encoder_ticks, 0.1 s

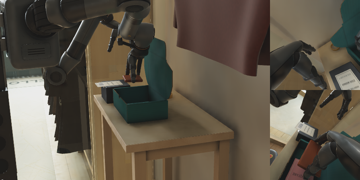R joints 91 68 -100 130 96 -29 -1, 432 -20 139, -12 3 -99, 24 97 0, 96, tips 17 -12 122, 29 102 125, 6 104 125, -18 102 121. L joints 14 6 -12 138 -1 -115 17, 468 191 223, 0 0 -100, -100 0 0, 96, tips 17 13 122, 29 -106 123, 6 -107 125, -18 -107 121. Torso joints 658. Base. Camera -123 -1494 511, 35 90 -26, 93 -37 -3
3086,2819,909,3526,3144,1723,2038,96,17,-12,122,29,102,125,6,104,125,-18,102,121,2211,2119,1908,3622,2032,741,2240,96,17,13,122,29,-106,123,6,-107,125,-18,-107,121,658,0,0,2048

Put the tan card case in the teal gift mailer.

3062,2868,861,3535,3111,1769,2001,83,17,-1,125,28,94,127,6,103,125,-18,100,122,2215,2119,1910,3622,2033,738,2239,96,17,13,122,29,-106,123,6,-107,125,-18,-107,121,656,0,0,2048
